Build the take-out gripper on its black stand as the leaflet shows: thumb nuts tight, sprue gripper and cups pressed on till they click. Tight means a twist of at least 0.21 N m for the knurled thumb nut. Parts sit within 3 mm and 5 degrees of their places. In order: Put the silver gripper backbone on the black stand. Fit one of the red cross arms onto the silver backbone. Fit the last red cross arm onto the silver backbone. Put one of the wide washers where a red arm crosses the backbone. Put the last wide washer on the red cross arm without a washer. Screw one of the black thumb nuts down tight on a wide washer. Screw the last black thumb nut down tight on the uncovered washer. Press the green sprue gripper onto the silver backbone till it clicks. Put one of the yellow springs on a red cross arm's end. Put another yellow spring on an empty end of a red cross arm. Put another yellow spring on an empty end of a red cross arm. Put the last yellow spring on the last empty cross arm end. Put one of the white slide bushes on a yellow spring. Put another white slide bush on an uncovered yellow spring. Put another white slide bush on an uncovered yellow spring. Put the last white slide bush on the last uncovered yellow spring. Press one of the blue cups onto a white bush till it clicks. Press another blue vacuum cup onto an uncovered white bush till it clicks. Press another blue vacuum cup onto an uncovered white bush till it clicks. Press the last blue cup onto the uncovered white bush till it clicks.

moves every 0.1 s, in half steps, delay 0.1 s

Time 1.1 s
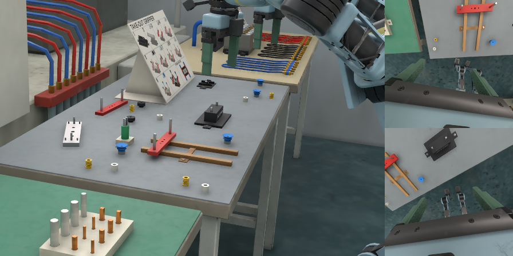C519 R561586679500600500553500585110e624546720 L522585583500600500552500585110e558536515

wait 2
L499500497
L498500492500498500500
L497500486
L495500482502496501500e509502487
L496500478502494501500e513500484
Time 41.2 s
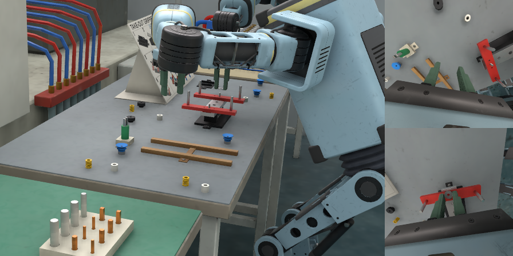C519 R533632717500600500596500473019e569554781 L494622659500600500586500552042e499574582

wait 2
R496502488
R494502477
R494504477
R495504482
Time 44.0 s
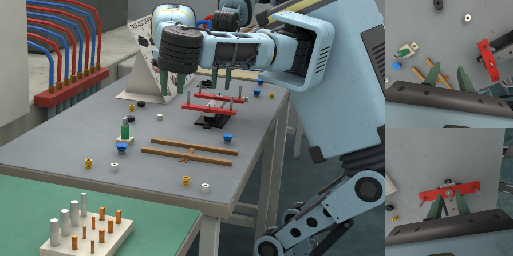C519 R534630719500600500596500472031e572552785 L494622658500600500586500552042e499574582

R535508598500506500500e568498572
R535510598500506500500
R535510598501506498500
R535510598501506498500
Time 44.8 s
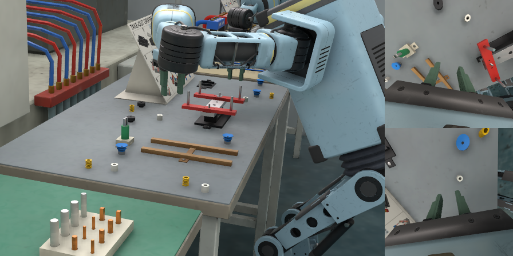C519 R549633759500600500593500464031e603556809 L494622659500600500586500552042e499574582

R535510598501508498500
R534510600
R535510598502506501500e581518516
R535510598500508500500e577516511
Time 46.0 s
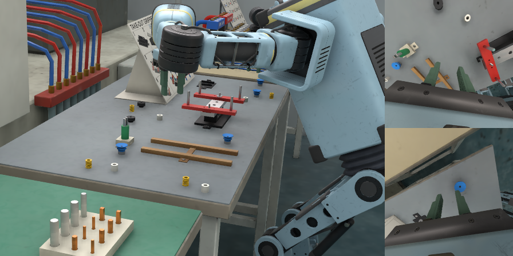C519 R572640823500600500587500451031e648571817 L494622659500600500586500552042e499574582

R529508579
R522506560
R514504540
R506500521
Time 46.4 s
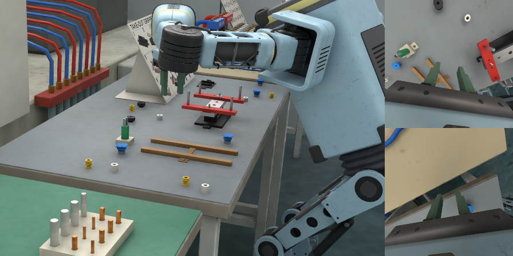C519 R579642841500600500586500448031e651574817 L494622659500600500586500552042e499574582

R501500506
R500500500
hold
B500500501
B501502510
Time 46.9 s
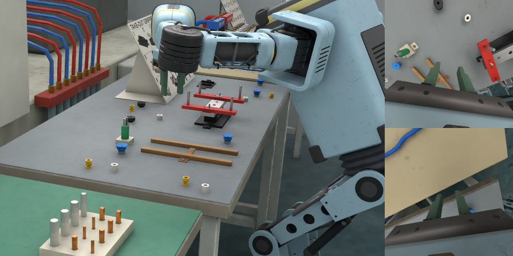C519 R580642842500600500586500449031e651574817 L494622659500600500586500552042e499574582

B503504527
B504507544
B505509556
B505510560
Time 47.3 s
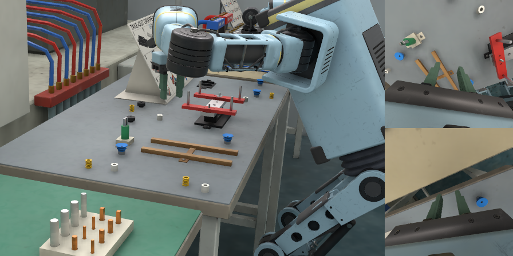C519 R562642837500600500590500457031e639574818 L493622646500600500580500560042e504574573

B505509558
B504508549
B503506534
B501502515
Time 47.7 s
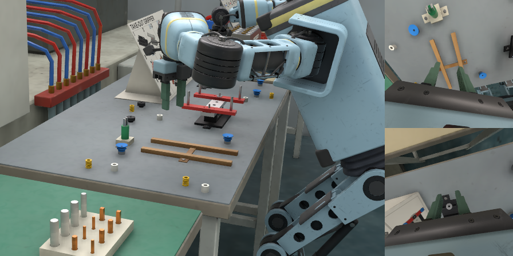C519 R532642823500600500596500472031e610574817 L496622624500600500570500572042e519574553

hold
R502502504500500500500
hold
hold
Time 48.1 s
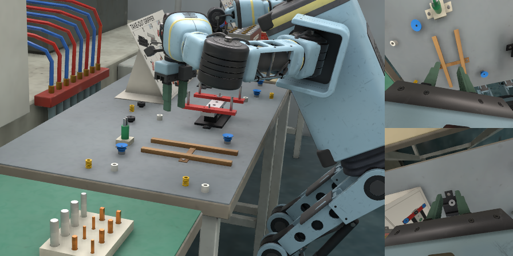C519 R531642823500600500596500473031e606574817 L496622623500600500569500573042e522574550

hold
hold
hold
R500502500497500501500
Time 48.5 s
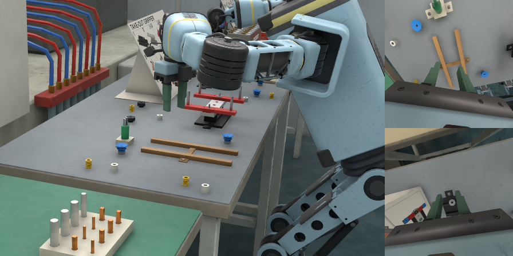C519 R530642822500600500596500473031e606574817 L496622622500600500569500573042e522574550

R499504497492500502500
R498508492471500507500
R497508486445500514500
R496506485433502518500
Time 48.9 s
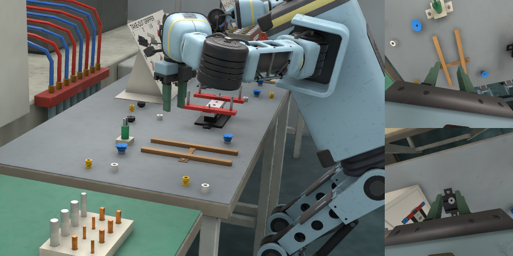C519 R530643821497599485596499474031e606575817 L496622622500600500569500573042e522574550

R496502485432502519500
R494500484436502520500
R494498487442502519500
R496498492458500513500
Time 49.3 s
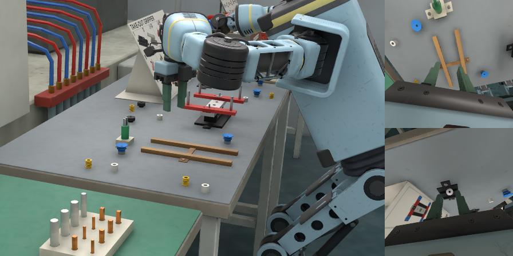C519 R529643817482575436596500473031e604581817 L496622622500600500569500573042e522574550

R498500496477500506500
R498500496491500503500
R501500498497500501500
R501500498
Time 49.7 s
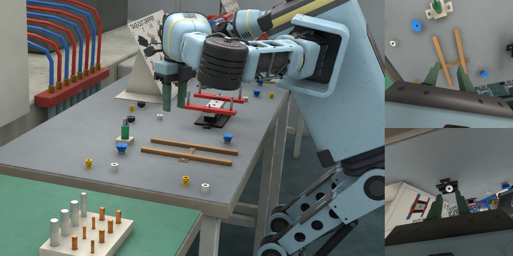C519 R529643817479567429596500473031e601583817 L496622622500600500569500573042e522574550

hold
hold
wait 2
R498512492
R496524481
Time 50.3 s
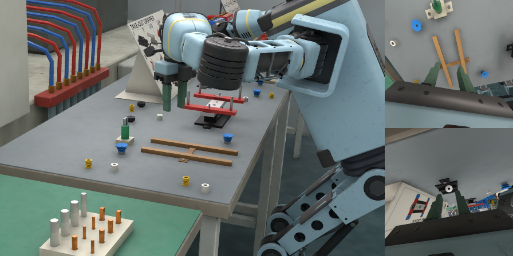C519 R529643817480567429596500473031e601583817 L496622622500600500569500573042e522574550

R497524479e497498501
R497516483
R497508491
hold
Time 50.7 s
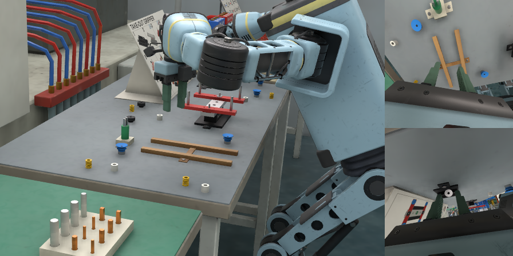C519 R528647813480567429596500473031e601583817 L496622622500600500569500573042e522574550

hold
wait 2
R500502500
R499502497
R499502497
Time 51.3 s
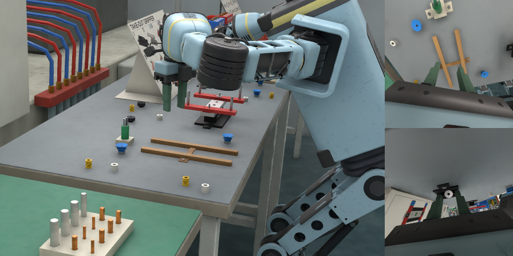C519 R528648812480567429596500473031e601583817 L496622622500600500569500573042e522574550

R499502497
hold
R499502497
R499504497
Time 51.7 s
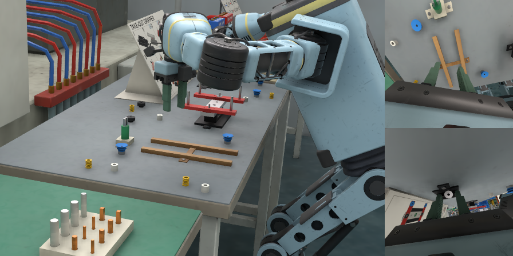C519 R527649812480567429596500473031e601583817 L496622622500600500569500573042e522574550

hold
R498502499
R498502496
R500500500
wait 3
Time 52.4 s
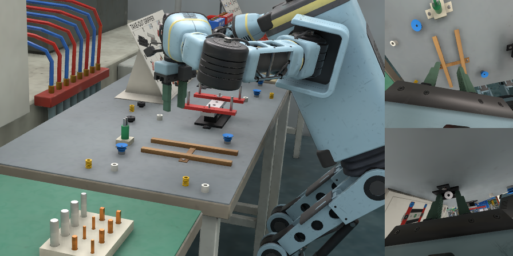C519 R527649812480567429596500473031e601583817 L496622622500600500569500573042e522574550

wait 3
R498500499500500500482
hold
hold
R500500500
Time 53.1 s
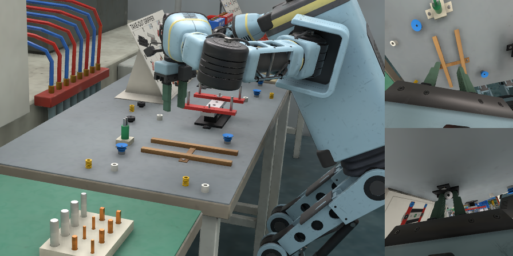C519 R527649811480567429596500473019e601583817 L496622622500600500569500573042e522574550

R500496500
R501474498500500500493
R501452491
R507448461507500497500
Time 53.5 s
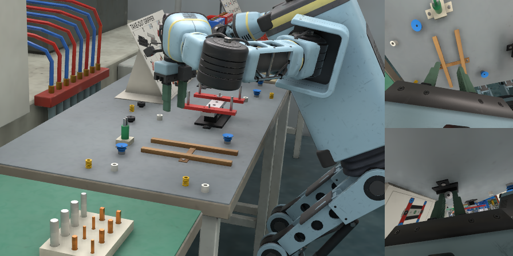C519 R527645811480567429596500473019e602582817 L496622622500600500569500573042e522574550

R513456427512500496504
R518470404517500497500
R520484398518500495500
R519490395518500495500
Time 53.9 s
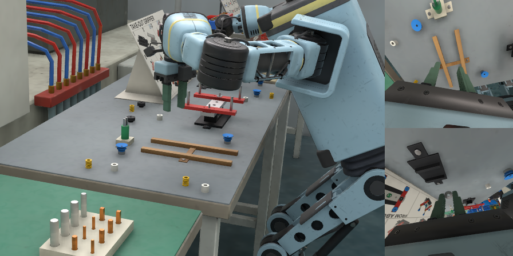C519 R531637792482576438596500473019e615579817 L496622622500600500569500573042e522574550

R518490394518500495500
R521490394518500495500
R521488394519500493500
R519490395519500493500e470484502
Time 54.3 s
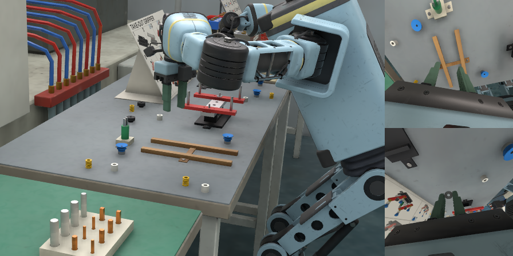C519 R535635769485585450596500472019e616579817 L496622622500600500569500573042e522574550

R518490394518498495500e453478502
R515490395516500494500e432474501
R509490396517500492500e407470491
R495488396519500493500e380462482
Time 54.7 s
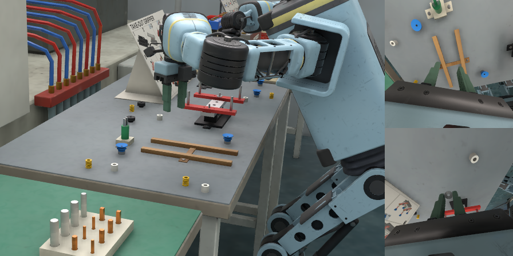C519 R537633749489591460596500473019e607575817 L496622622500600500569500573042e522574550

R484490398519500493500e360456464
R477490398519500493500e352448444
R477490398518500495500e355446422
R477492398518500495500
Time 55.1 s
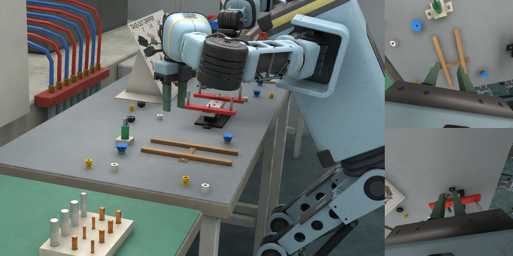C519 R533631724493597476596500473019e570562805 L496622622500600500569500573042e522574550

R475496397519500496500
R475498397521500494500
R477500398519500493500e402472372
R477500398518500495500
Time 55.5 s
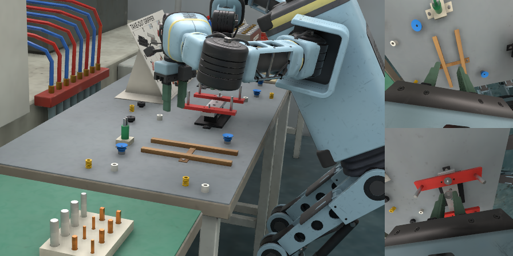C519 R528630705497599489596500473019e550556787 L496622622500600500569500573042e522574550

R478502406517500497500
R482508426511500498500
R486512445506500499500
R492510468
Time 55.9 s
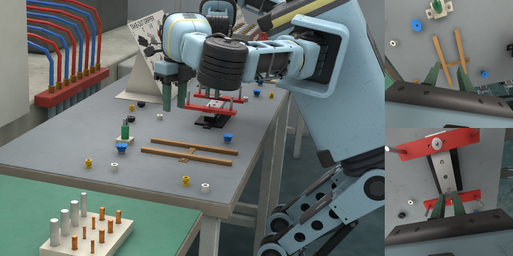C519 R524631686500600500596500473019e536554761 L496622622500600500569500573042e522574550

R496504488
hold
hold
hold
hold
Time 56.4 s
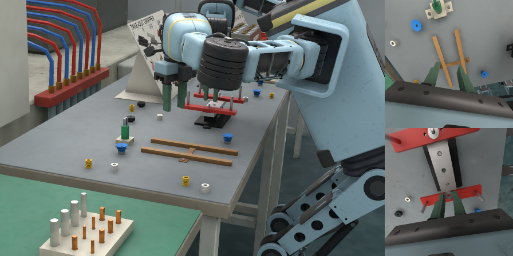C519 R523632684500600500596500473019e534555756 L496622622500600500569500573042e522574550

hold
R498500489
R494502477
R492502476
R495502482
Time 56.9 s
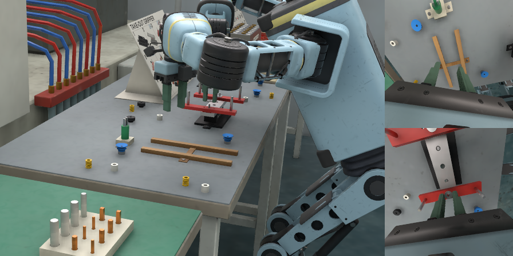C519 R522632680500600500596500473019e533556754 L496622622500600500569500573042e522574550

R499504490
R499508497
R499510502
R501510503
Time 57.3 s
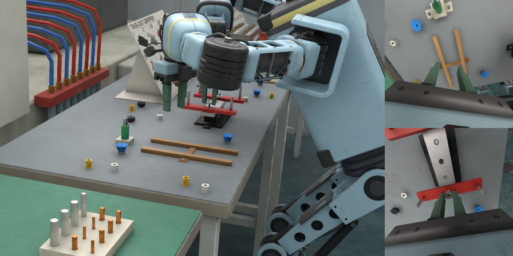C519 R522634679500600500596500473019e532557752 L496622622500600500569500573042e522574550

R501508503
R502508501
hold
hold
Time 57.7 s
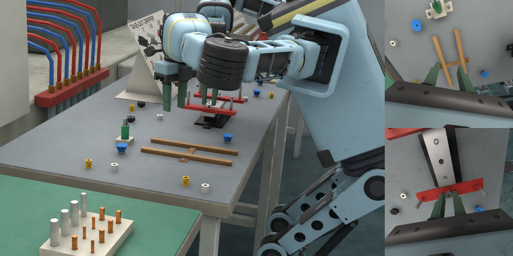C519 R522634679500600500596500473019e532557752 L496622622500600500569500573042e522574550

hold
R501494506e504486501 L481500514
R503484509e507482504 L461500529499498502500
R503486517 L440500547
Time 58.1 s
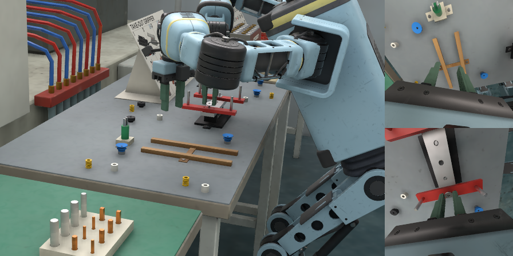C519 R522634679500600500596500473019e532556752 L493622624500600500569500573042e520574551

R506494523 L426500557500496500500
R506500521 L420500559500496500500
R502500511 L420500559
L426500557501498503500e458494566
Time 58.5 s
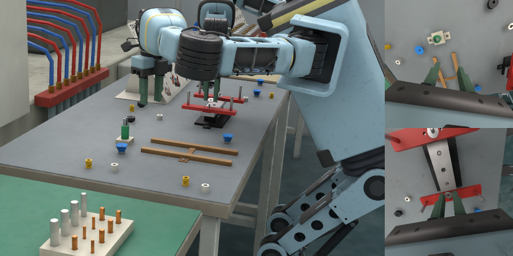C519 R523632684500600500596500473019e534554756 L476622638501600500567500575042e506573568

L436500549501496503500e465492563
L450500536e476494547
L466500526
L482498512
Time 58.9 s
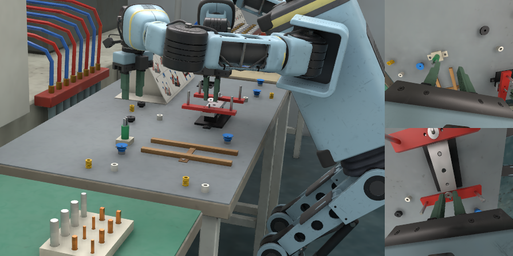C519 R523632684500600500596500473019e534555756 L465622646500600500565500576042e501572577

hold
hold
hold
R498502489
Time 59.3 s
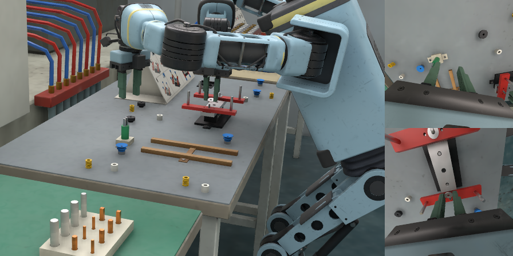C519 R523632683500600500596500473019e534555756 L464622647500600500565500576042e501572579

R496502481502500501500
R494504479
R494504484
R497506491
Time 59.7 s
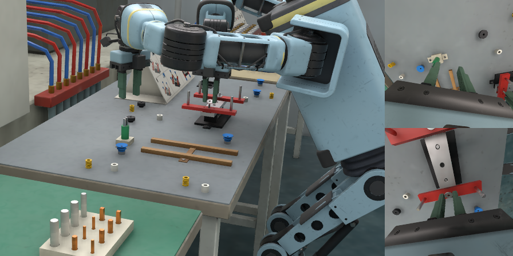C519 R522633680500600501596500473019e533555753 L464622647500600500565500576042e501572579

R499506497
R501510503
R502510504
R501510503
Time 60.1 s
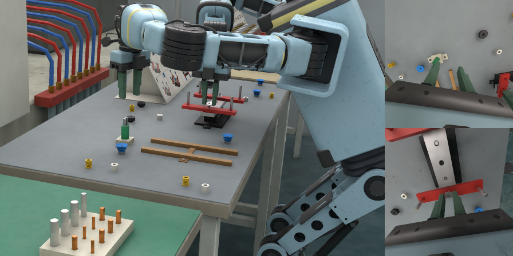C519 R522635679500600500596500473019e532556752 L464622647500600500565500576042e501572579

hold
R499504502
hold
hold
hold
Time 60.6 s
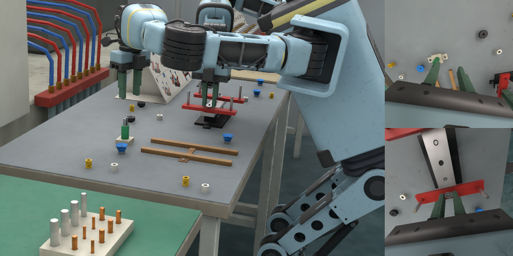C519 R522636679500600500596500473019e532557752 L464622647500600500565500576042e501572579

R502506501 L499514519
R502512501500500500512 L498528539
R500510500 L497540558
L497548573
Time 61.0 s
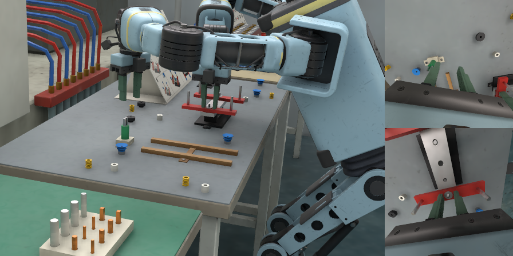C519 R522637679500600500596500473030e532557752 L464626652500600500565500576042e499574582

L497554580
R499498502 L497554580e482520574
R497478508 L497554577
R491456521500500500511 L497548570
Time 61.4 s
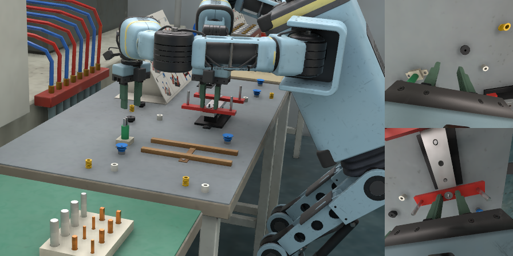C519 R522635680500600500596500473031e532557752 L463639671500600500565500576042e494580601

R477454549 L498538557
R464464579 L498528542
R458474595e533490577 L498516525
R458476599e537492575 L499508512
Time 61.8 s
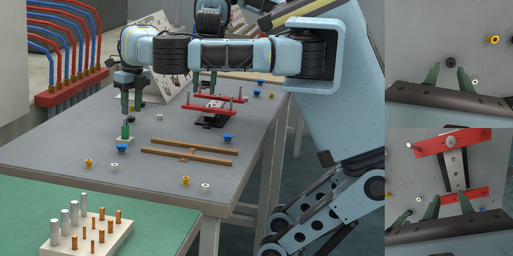C519 R516628692500600500596500473042e536554762 L463645680500600500565500576042e493583609

R457478597e537498570
R456480598e539500567
R455486600
R455492600
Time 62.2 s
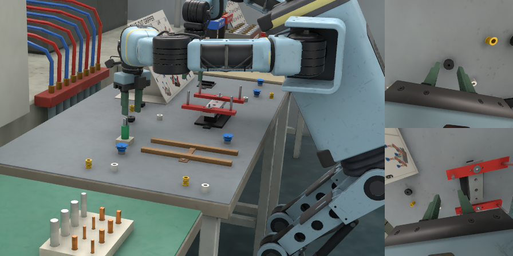C519 R507623714500600500596500473042e544553777 L463646681500600500565500576042e493584611

R455498600
R456498598
R459500593
R463500584
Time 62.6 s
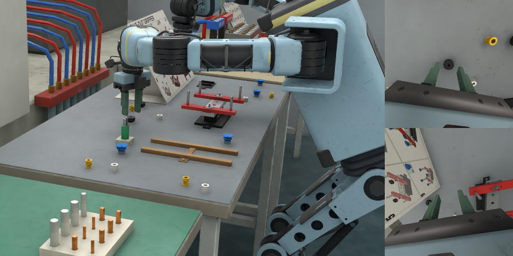C519 R498622735500600500596500473042e551556788 L463646681500600500565500576042e494584611

R472500563
R481498543
R490498522
R497500505e501492498
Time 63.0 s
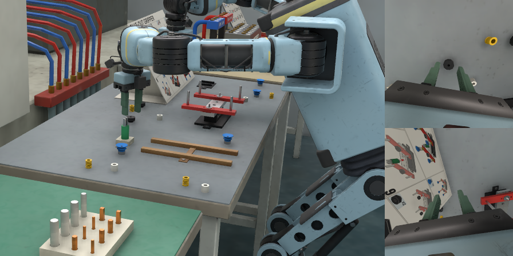C519 R493622748500600500596500473042e554559792 L463646681500600500565500576042e494584611

hold
hold
L500518500
L500532500
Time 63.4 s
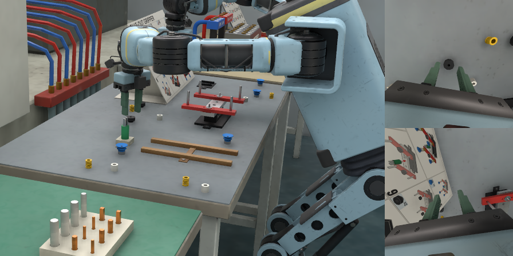C519 R492622748500600500596500473042e555558792 L463646681500600500565500576042e494583611

L500528500
R500500500 L500512500
hold
L500500500
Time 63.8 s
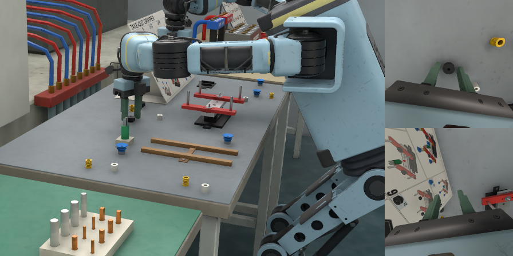C519 R493622748500600500596500473042e555558792 L463651681500600500565500576042e494586611

L500500500500500500472
hold
hold
hold
L500496500
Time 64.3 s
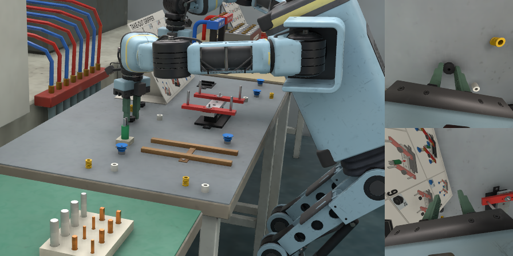C519 R492622748500600500596500473042e555558792 L463651681500600500565500576027e494586611

L504474501500498500500
L514452500500494500500
L539442499500484500500e499464480
L563442499500472500500e499462476
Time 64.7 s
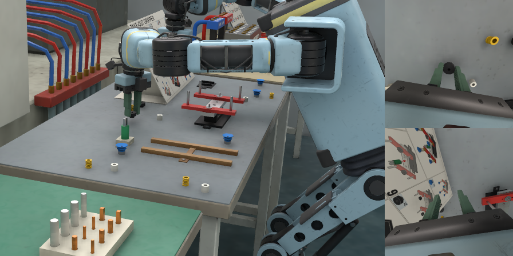C519 R492622748500600500596500473042e555558792 L464645681500600500564500577027e494584610

L576446498498464499500
L579452497499462497500
L579458497501462498500
L578456499500462500500
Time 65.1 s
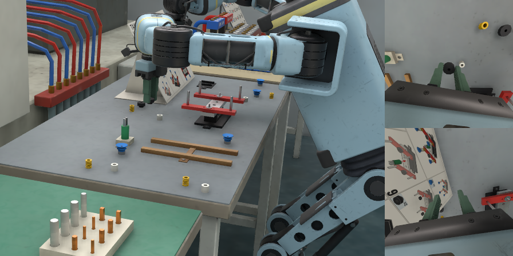C519 R493622748500600500596500473042e555558792 L479634681500600500543500590027e494577605

L578456499498462499500e502470497
L579458500499462497500e503466499
L579466497501462498500e503474499
L579480497501462498500
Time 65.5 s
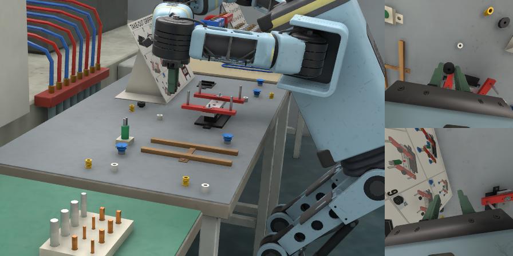C519 R493622748500600500596500472042e555558792 L496625680500600500517500599027e494571603

L576504498499464497500
L572524500498468499500
L556538499500478500500
L537540498501490498500
